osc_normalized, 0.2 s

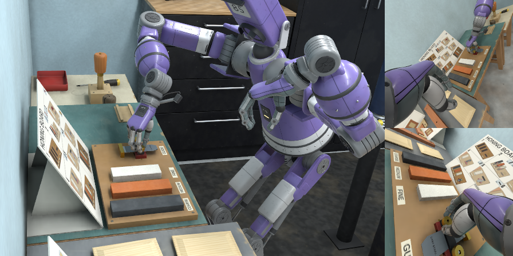R 506 -65 58, 0 0 -100, 88 47 0, 18, tips 15 29 124, 24 62 125, 6 62 126, -10 43 57. L 421 382 341, 0 0 -100, -65 76 0, 30, tips 15 -24 124, 21 -69 126, 4 -69 125, -12 -70 122. Base. Camera 1142 1139 834, -51 -73 -45, -85 53 9

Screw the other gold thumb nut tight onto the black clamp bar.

[-0.004, -0.001, -0.002, -0.002, 0.002, -0.442, 0.94, 0.000, 0.000, 0.000, 0.000, 0.000, 0.000, 0.000, 0.000, 0.000, 0.000, 0.000, 0.000, 0.000, 0.000, 0.000, 0.000, 0.000, 0.000, 0.37, 0.000, 0.000, 0.000, 0.000, 0.000, 0.000, 0.000, 0.000, 0.000, 0.000, 0.000, 0.000, 0.000, 0.000, 0.000]
